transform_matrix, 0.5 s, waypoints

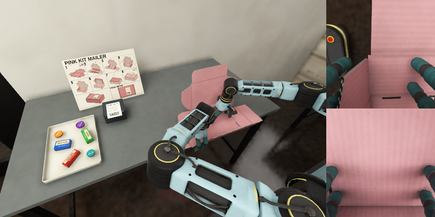R 551 -45 15, 0 0 -100, 1 100 0, 108, tips 19 -62 131, 19 62 131, -19 62 131, -19 -62 131. L 456 177 29, 7 0 -100, 100 -1 7, 74, tips 19 46 131, 19 -45 131, -19 -45 131, -19 45 131. Base. Camera 105 499 701, 66 -27 -70, -39 -92 0
right matrix: -1.000 0.014 0.002 0.551 0.014 1.000 -0.001 -0.045 -0.002 -0.001 -1.000 0.015; gripper: 0.108; thumb: 0.019 -0.062 0.131; index: 0.019 0.062 0.131; middle: -0.019 0.062 0.131; ring: -0.019 -0.062 0.131
left matrix: 0.015 0.998 0.067 0.456 1.000 -0.015 -0.003 0.177 -0.002 0.067 -0.998 0.029; gripper: 0.074; thumb: 0.019 0.046 0.131; index: 0.019 -0.045 0.131; middle: -0.019 -0.045 0.131; ring: -0.019 0.045 0.131
base: 0.000 0.000 0.000

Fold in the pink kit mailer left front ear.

right matrix: -1.000 -0.006 0.000 0.551 -0.006 1.000 0.005 -0.047 0.000 0.005 -1.000 0.003; gripper: 0.093; thumb: 0.019 -0.058 0.133; index: 0.019 0.058 0.132; middle: -0.019 0.059 0.132; ring: -0.019 -0.056 0.133
left matrix: 0.016 1.000 0.018 0.522 1.000 -0.016 -0.001 0.141 -0.001 0.018 -1.000 0.025; gripper: 0.075; index: 0.019 -0.046 0.131; middle: -0.019 -0.046 0.131; ring: -0.019 0.046 0.131
